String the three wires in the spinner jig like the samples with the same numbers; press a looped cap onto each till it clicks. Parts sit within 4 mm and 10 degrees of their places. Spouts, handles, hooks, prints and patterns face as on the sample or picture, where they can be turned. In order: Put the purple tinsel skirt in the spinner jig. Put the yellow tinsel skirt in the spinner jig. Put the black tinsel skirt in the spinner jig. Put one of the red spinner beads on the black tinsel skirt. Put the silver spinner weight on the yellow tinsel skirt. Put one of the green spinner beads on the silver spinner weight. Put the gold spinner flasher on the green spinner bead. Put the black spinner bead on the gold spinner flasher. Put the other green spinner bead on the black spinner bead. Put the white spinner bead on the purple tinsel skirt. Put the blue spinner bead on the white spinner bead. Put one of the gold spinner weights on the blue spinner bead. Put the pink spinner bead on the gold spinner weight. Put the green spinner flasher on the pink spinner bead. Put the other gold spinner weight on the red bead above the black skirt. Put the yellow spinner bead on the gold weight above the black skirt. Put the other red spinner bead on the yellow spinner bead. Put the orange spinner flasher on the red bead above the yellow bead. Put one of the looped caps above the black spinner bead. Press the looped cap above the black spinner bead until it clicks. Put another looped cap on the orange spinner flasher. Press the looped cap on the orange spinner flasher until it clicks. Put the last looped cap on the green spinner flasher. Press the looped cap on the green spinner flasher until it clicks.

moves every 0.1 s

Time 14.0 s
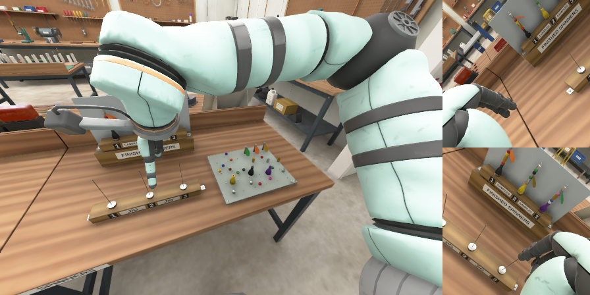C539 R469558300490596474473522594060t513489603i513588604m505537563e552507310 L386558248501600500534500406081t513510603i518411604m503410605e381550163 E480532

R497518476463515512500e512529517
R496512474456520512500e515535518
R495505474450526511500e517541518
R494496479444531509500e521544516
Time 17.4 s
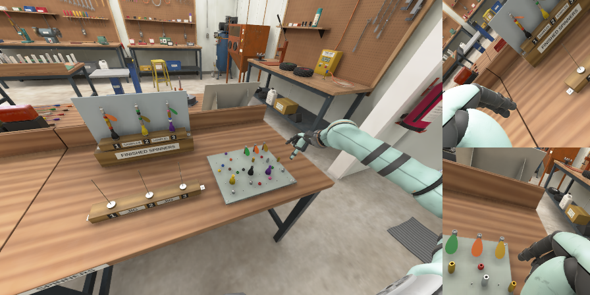C540 R577596368458591507517500599060t513489603i513588604m505537563e626565276 L386558248500600500534500406081t513510603i518411604m503410605e380550163 E480532

R500497498
hold
hold
R499503499t500501501i500498501
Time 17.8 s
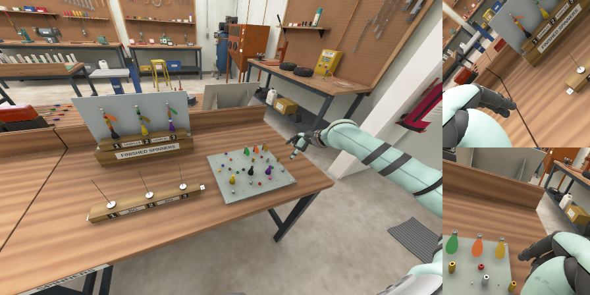C539 R577596368458591507517500599060t513489603i513587604m505537563e626565276 L386558248500600500534500406081t513510603i518411604m503410605e380550163 E480532

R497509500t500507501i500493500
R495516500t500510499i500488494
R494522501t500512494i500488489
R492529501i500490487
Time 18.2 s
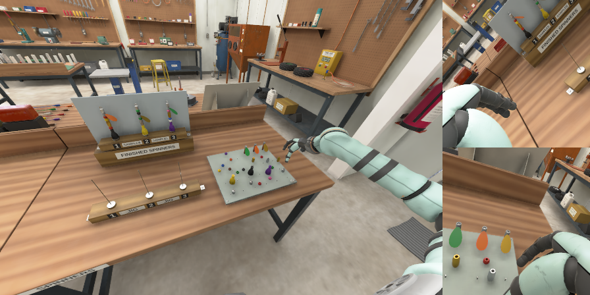C539 R575605368458591507517500599039t514503602i513572597m505537563e625569276 L386558248500600500534500406081t513510603i518411604m503410605e380550163 E480532

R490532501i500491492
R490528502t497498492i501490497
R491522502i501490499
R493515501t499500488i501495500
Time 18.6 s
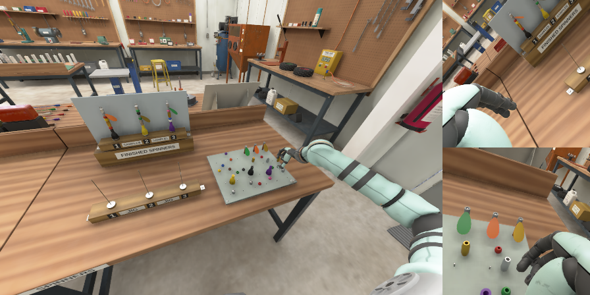C540 R570617369458591507517500599029t514506597i514560592m505537563e621578278 L386558248500600500534500406081t513510603i518411604m503410605e380550163 E480532

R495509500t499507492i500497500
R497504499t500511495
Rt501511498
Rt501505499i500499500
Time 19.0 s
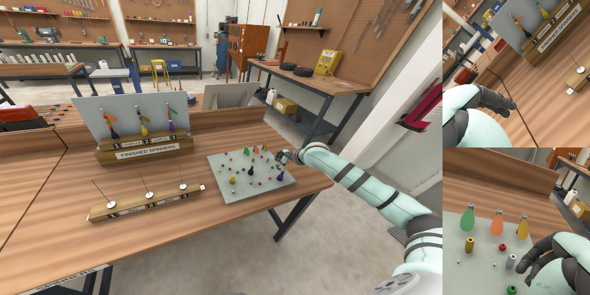C540 R569619370458591507517500599018t514517591i514559592m505537563e620580278 L386558248500600500534500406081t513510603i518411604m503410605e380550163 E480532

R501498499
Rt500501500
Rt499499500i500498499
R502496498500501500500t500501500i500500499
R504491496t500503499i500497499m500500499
